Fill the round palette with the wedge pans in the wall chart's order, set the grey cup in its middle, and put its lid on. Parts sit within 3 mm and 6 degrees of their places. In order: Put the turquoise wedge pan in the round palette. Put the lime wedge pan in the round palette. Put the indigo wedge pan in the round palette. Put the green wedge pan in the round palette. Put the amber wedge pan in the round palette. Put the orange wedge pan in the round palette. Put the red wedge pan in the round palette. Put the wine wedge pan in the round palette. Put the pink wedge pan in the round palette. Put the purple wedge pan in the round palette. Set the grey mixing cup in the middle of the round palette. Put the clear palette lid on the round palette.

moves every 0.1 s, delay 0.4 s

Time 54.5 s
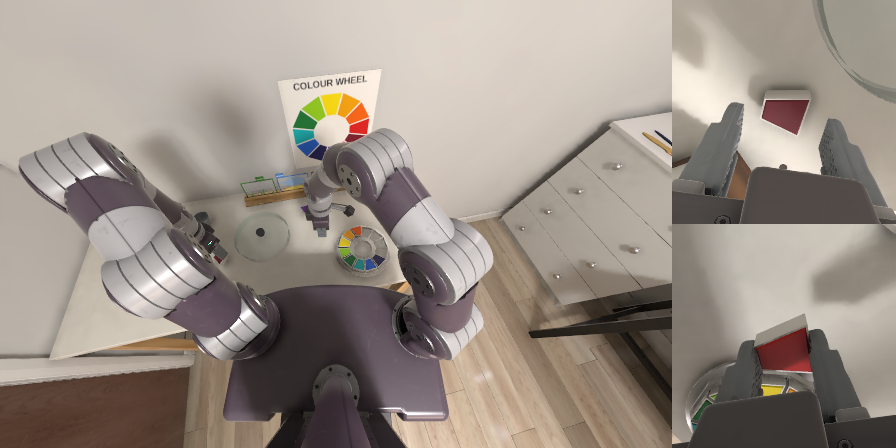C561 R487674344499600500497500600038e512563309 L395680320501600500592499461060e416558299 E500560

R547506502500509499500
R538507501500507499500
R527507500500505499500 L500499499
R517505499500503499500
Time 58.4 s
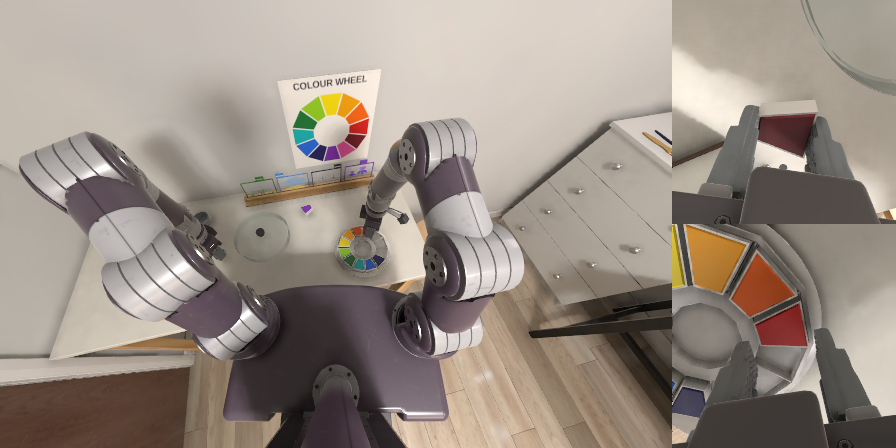C561 R528679347500600501527499596046e536561315 L399678320499600500592501460038e419556298 E500560

R567499488500523499500 L568500509500483498500
R559494490500521499500 L567500509501483498500
R548486492499517499500 L567500508501483498500
R533474494499512499500 L567500508500483498500
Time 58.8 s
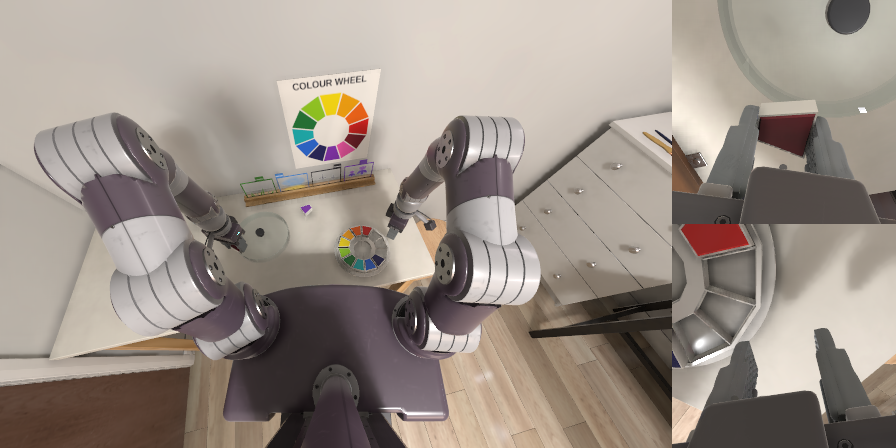C561 R551677344498600500552501585046e550558313 L420671324498600500598502480038e434549298 E500560

R520466496500507498500 L567500509500482498500
R509475498 L567500509500482498500
L567500509500483498500
R500498500499500500500 L567500509500483498500
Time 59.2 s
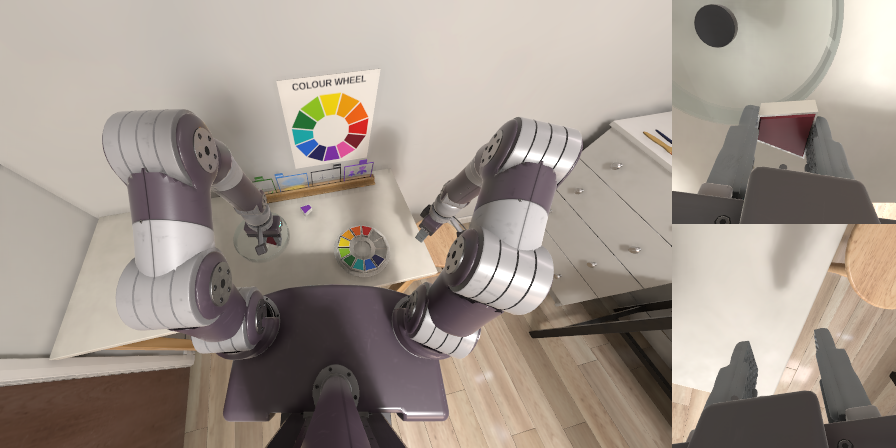C561 R575675341498600500575501566046e564557309 L448671328498600500600502504038e449549300 E500560

L567499509500483498500
L567500509500483498500
L567501509501482498500
L567506509501482498500
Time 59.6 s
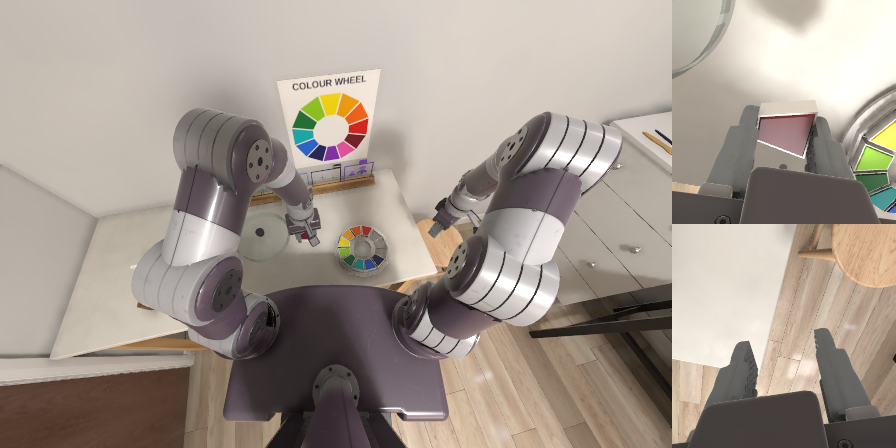C561 R581665340500600501579500561046e564552304 L476671333498600500596502529038e466551303 E500560

L565511508500483498500
L557515507500486498500
L546516506500488499500
L531514504500491499500
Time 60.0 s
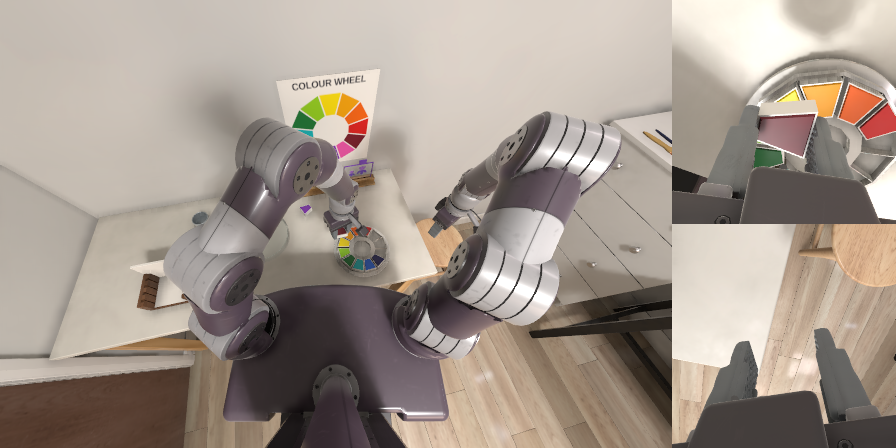C561 R581665340500600500579500561046e564552303 L503671337498600500585501553038e480557304 E500560

L519510502501495499500
L509506501501498499500
hold
hold
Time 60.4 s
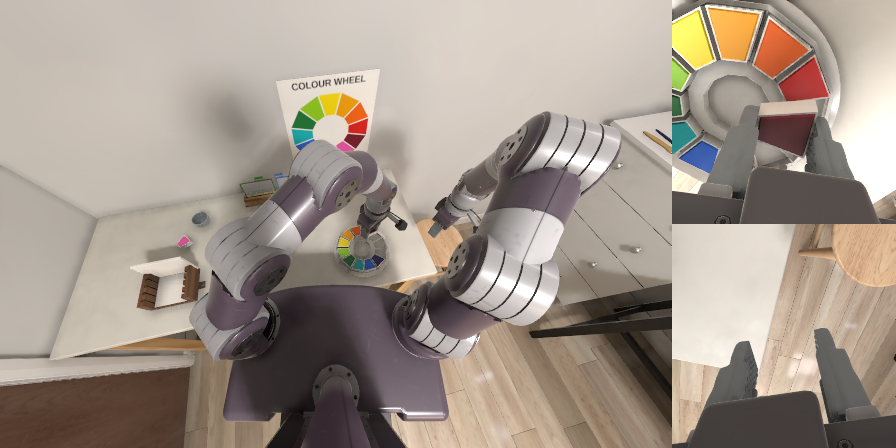C561 R581665340500600500579500561046e563552303 L527677341499600499572501569038e494568307 E500560

L499499499
hold
hold
R498499499 L498499499
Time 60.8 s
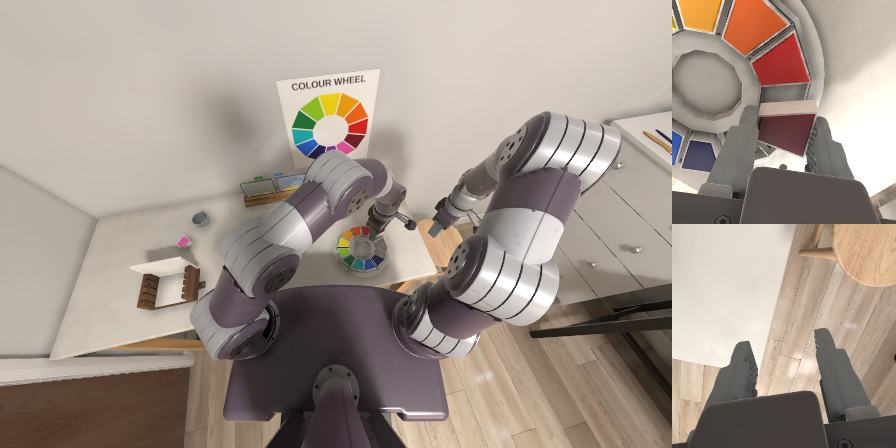C561 R581665340500600500579500561046e564552303 L533680342499600500569500573038e498572308 E500560

L497499499
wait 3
L499502500
L498505500500499499500
L498508500
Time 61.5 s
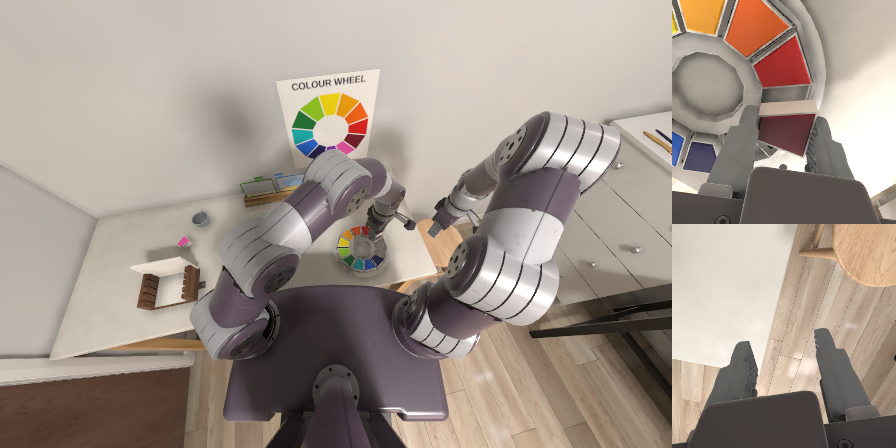C561 R580665340500600500579500561046e564552303 L532680342499600500569500573038e497572308 E500560

L498510499
L499511499
L499510499
L499507500
L499505500500500500510
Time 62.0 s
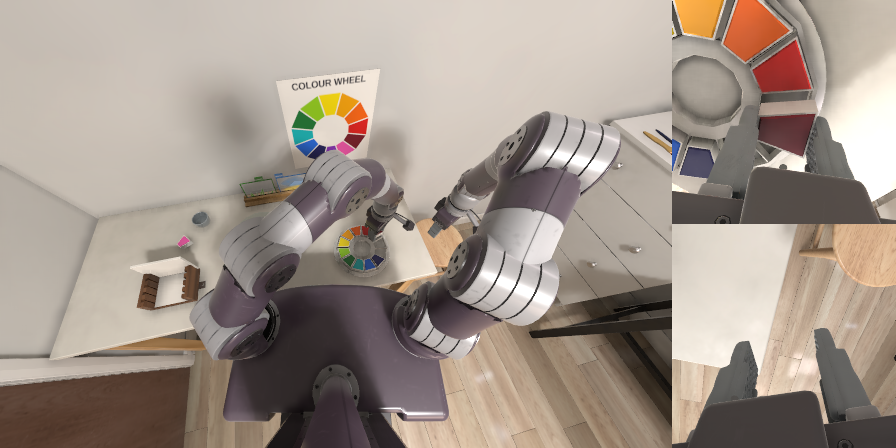C561 R580665340500600500579500561046e564552303 L532682342500600500568500573038e497573309 E500560

L500503499500500500508
hold
hold
hold
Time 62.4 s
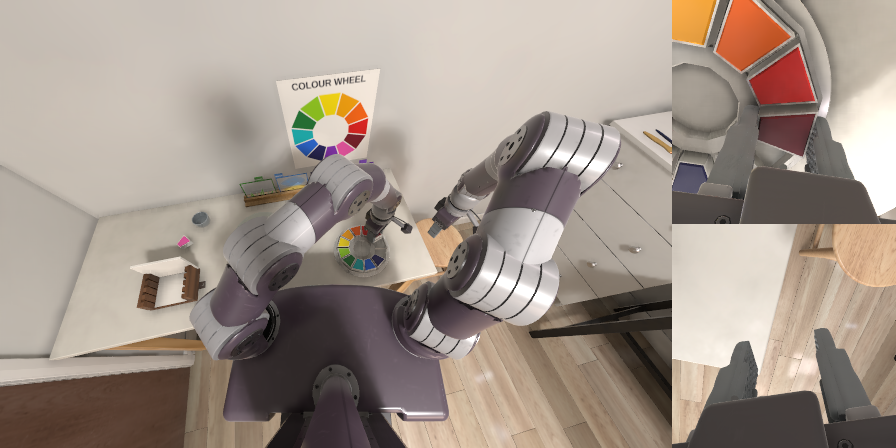C561 R580665340499600500579500561046e563552303 L531687342500600500568500573038e498576310 E500560

hold
hold
hold
L499490499
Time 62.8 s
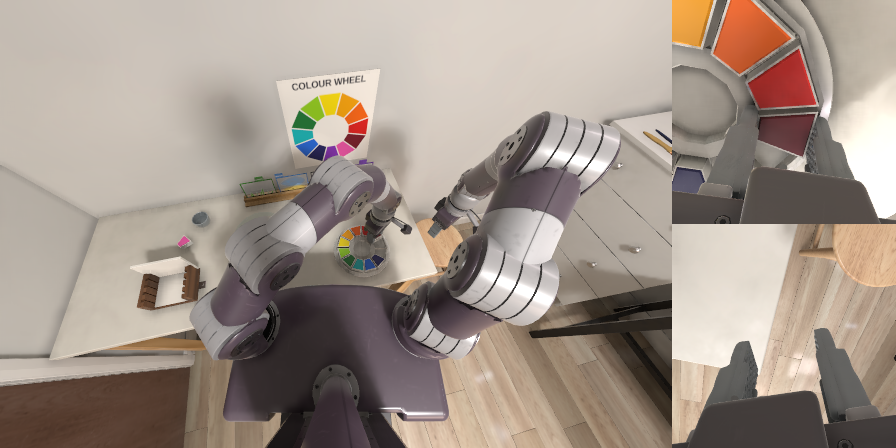C561 R580665340500600500579500561046e564552303 L532688342500600500568500573038e499577310 E500560

L498480500500500500514
L493474503
L485473507
L473477515
L460484521500499500500
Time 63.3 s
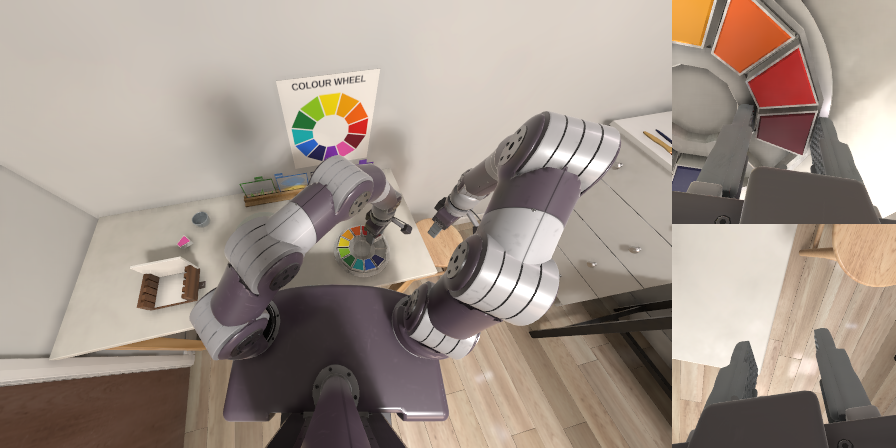C561 R580665340499600500579500561046e563552303 L532687342500600500568500573046e498576310 E500560

L449492525
L442497526
L438500525
R499499499 L436500523501499501500
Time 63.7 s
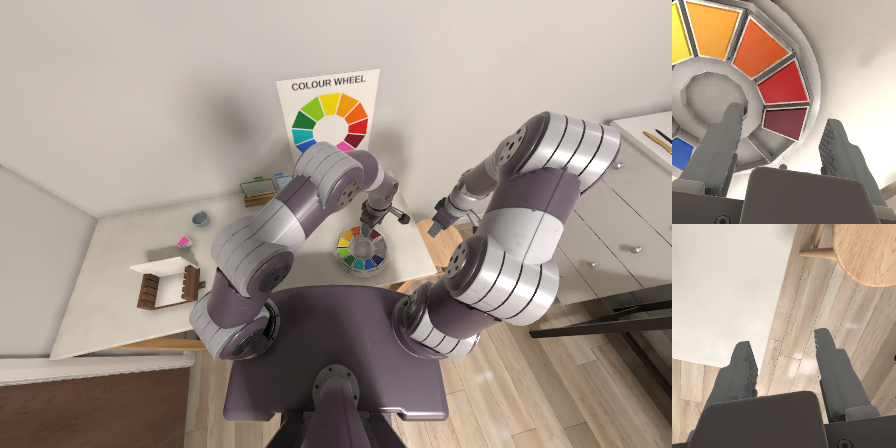C561 R580665340499600500579501561046e563552304 L526676346500600500568500573060e492568310 E500560

L435500519
L433499516
L432500513500499501500
L431500510
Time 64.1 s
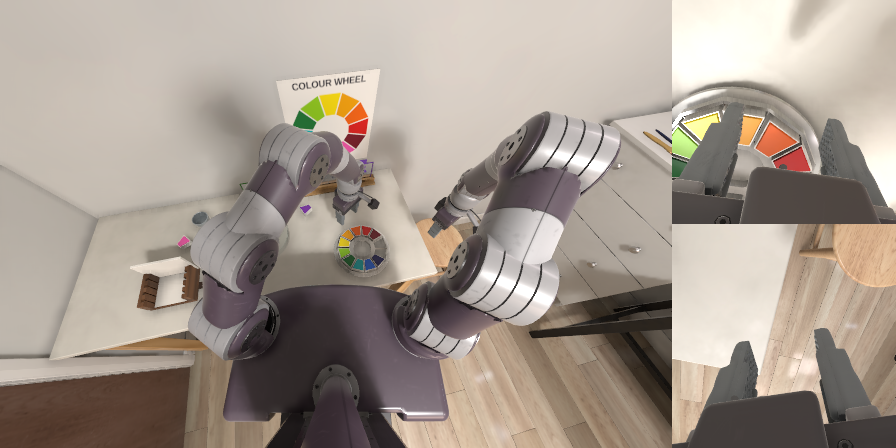C561 R581665340499600500579501561046e564552303 L503674357501600500567499574060e479565315 E500560

L430500507
L430500504
L430500500500499501500
L430500497
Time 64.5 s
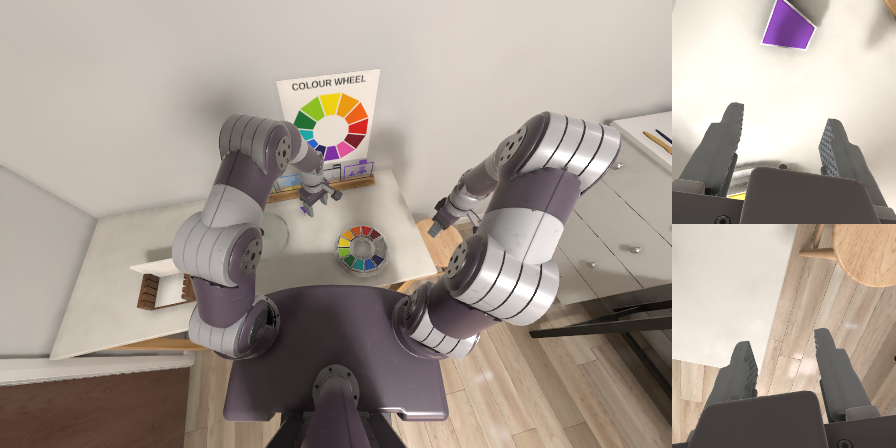C561 R581665340499600500579501561046e564552303 L476674363501600500566499575060e464563319 E500560

L430500494501499502500
L430500491
L431499487500499501500
L431499485
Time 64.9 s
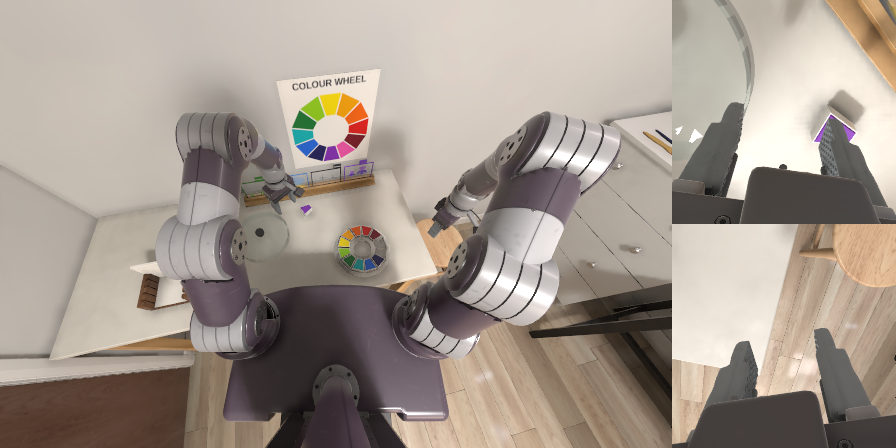C561 R581665340499600500579500561046e564552303 L447674365501600500566499575060e448563320 E500560

L433500481500499501500
L434500478500499502500
L436500475
L437500473
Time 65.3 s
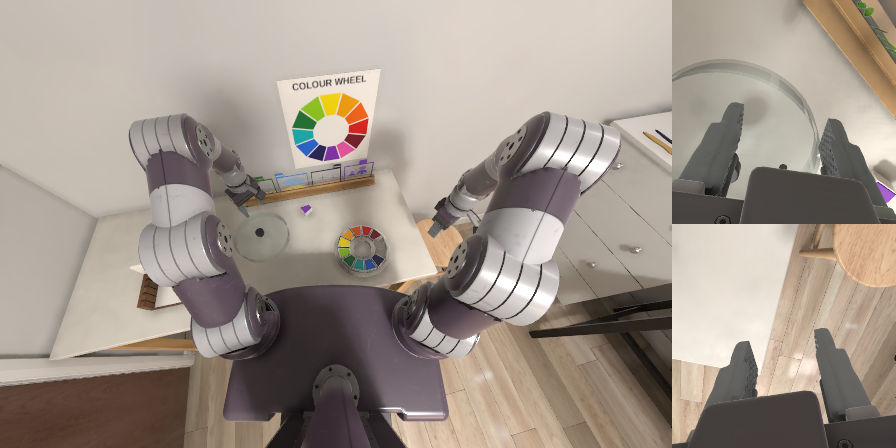C561 R581665340499600500579500561046e564552303 L418674361501600500565499576060e432563318 E500560

L439504469499499501500
L442508467
L451511470500499501500
L461513474
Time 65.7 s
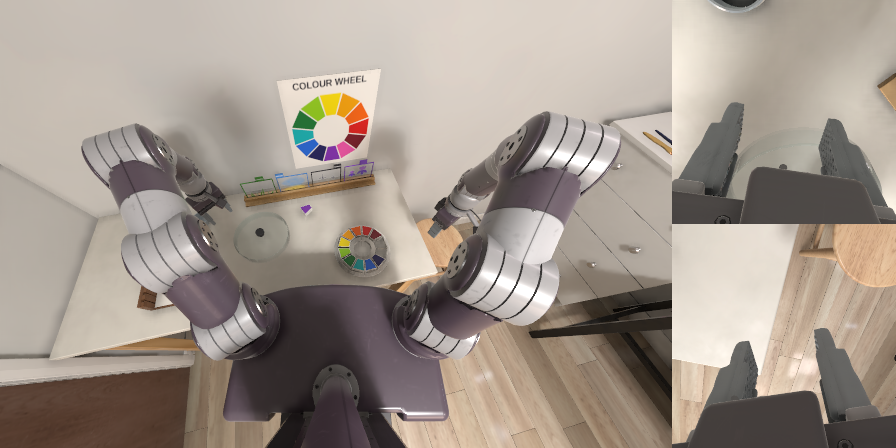C561 R581665340500600500579500561046e564552303 L391674353501600501564499577060e417565312 E500560

L474511481
L485508488
L493504494
hold
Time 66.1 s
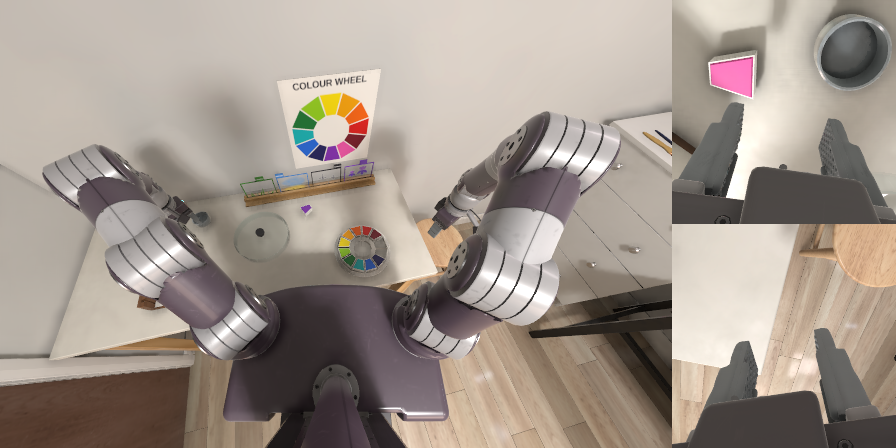C561 R581665340500600500579500561046e565552304 L367677340501600500563499578060e403570306 E500560

hold
hold
hold
hold
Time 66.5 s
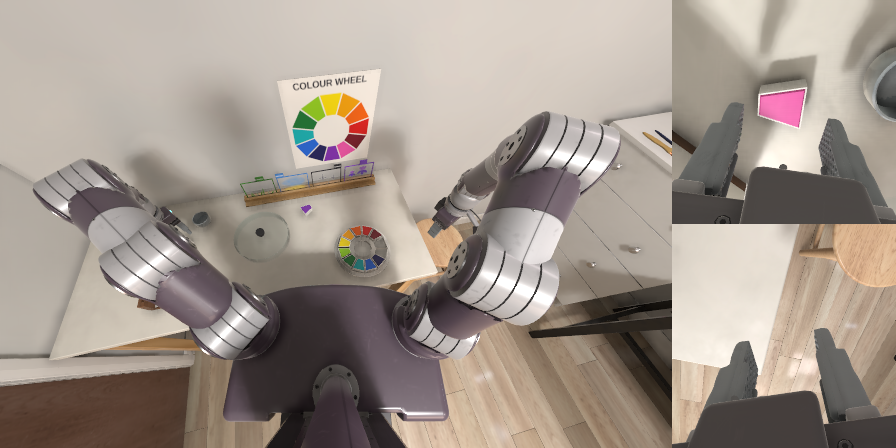C561 R581665340500600500579500561046e565552304 L360681334501600500563499578060e398574303 E500560

L502499500
hold
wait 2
L500504498500496500500
L499510498500494500500
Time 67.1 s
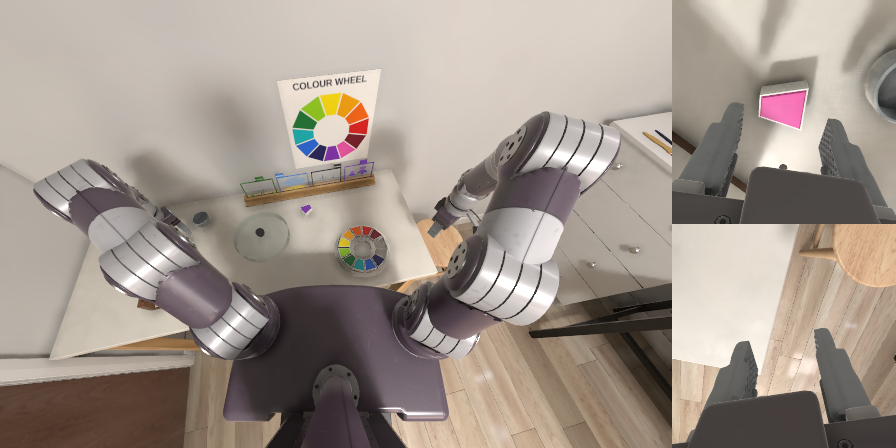C561 R581665340500600500579500561046e564552304 L360681334500600500563500578060e398574303 E500560

L499514498500494501500
L500515499500496501500
L501513499
L501509499
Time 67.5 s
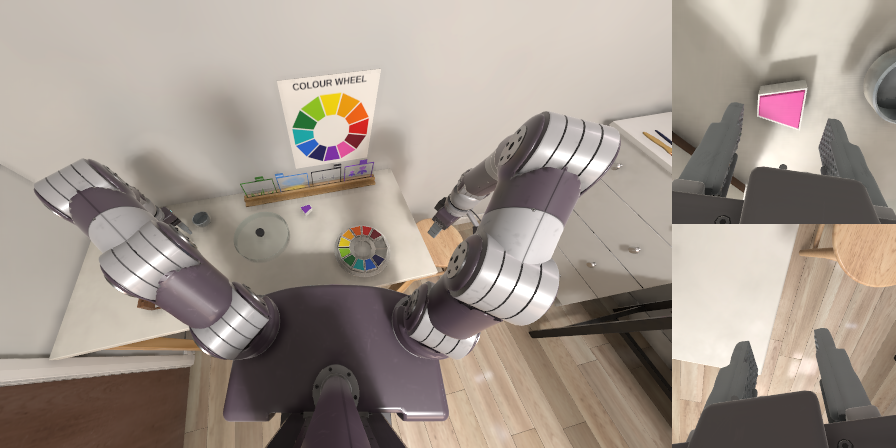C561 R581665340500600500579500561046e564552304 L360682334500600500561500579060e398574304 E500560

L501504499
hold
hold
L500499499500500500475
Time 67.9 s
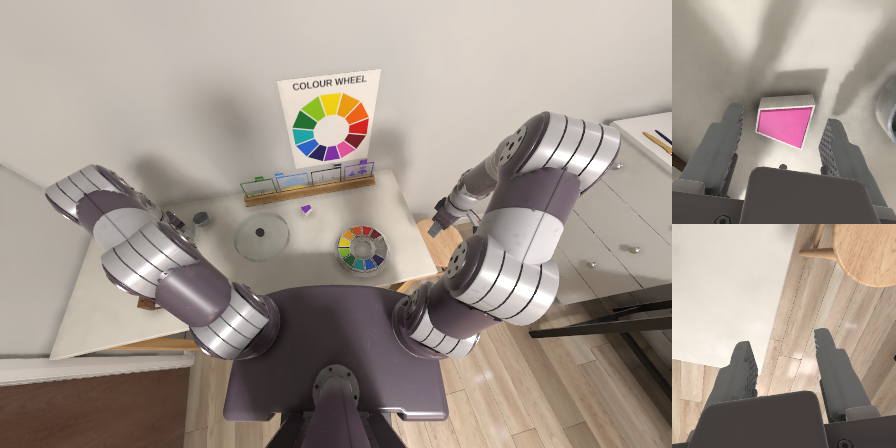C561 R581665340500600500579500561046e564552304 L360688334500600500556500583060e397579305 E500560

hold
hold
L501498499500500500494
hold
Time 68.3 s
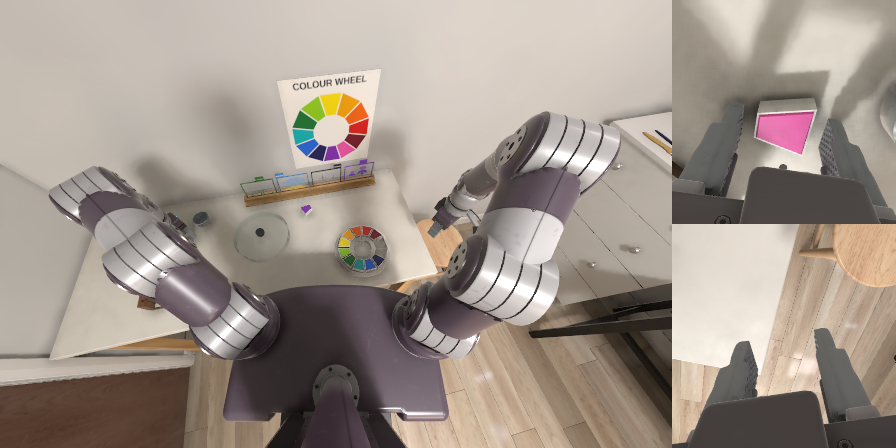C561 R581665340500600500579500561046e564552304 L360690334500600500556500583060e396580305 E500560

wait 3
L500488500
L501477500
L507468503501501500500
L515466508500502500500
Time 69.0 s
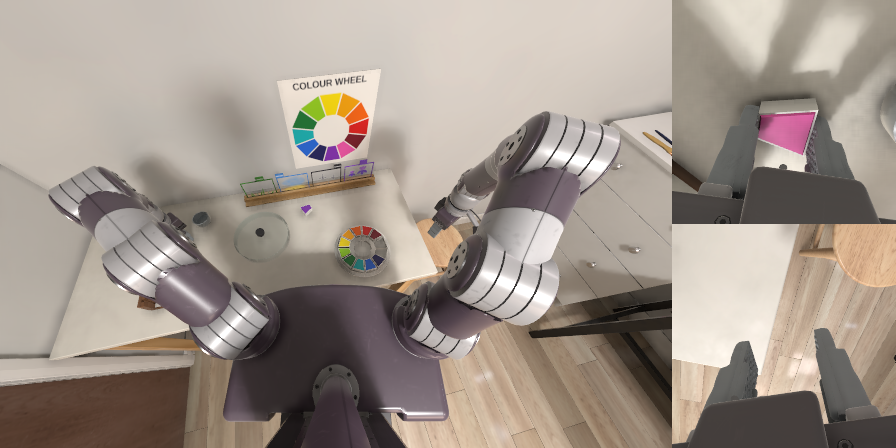C561 R581665340500600500579500561046e564552304 L360689334500600500556500583038e396580305 E500560

L528468517500503499500
L540474524500505499500
L552485529500506499500
L559494530500506499500
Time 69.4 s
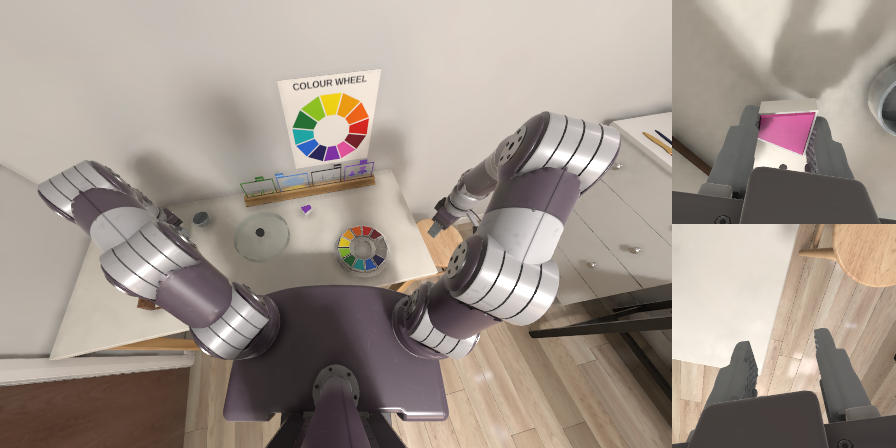C561 R581665340500600500579500561046e565552304 L360682335499600500557500582038e399574304 E500560

L564498528500507499500
L566499526500507499500
L567500523500507499500
L568500519501507499500
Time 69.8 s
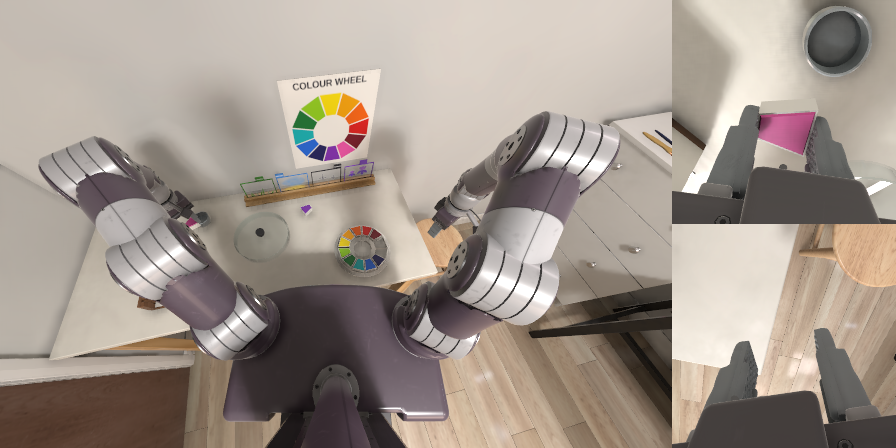C561 R581665340500600500579500561046e564552304 L375671345499600500562500578038e410565307 E500560

L570500516501507499500
L571500512500507499500
L571499509500507499500
L572500506500507499500
